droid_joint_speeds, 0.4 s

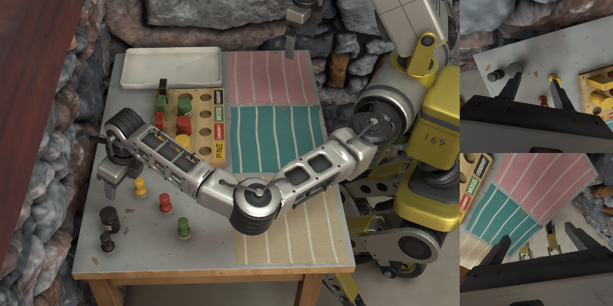R joints 147 20 -122 108 -40 73 -115, 345 -60 197, 0 0 -100, 0 -100 0, 110. L joints 96 74 -84 76 87 -87 8, 486 519 108, 26 2 -97, 11 -99 1, 58. Torso joints 234. Base. Camera -120 994 1004, 37 -57 -74, -84 -54 0

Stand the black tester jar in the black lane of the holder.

[0.00, 0.00, 0.00, 0.00, 0.00, 0.00, 0.00, 0.00, -0.06, -0.06, 0.05, -0.53, 0.08, 0.05, -0.72, 0.47, 0.000, 0.000, 0.000, 0.000]
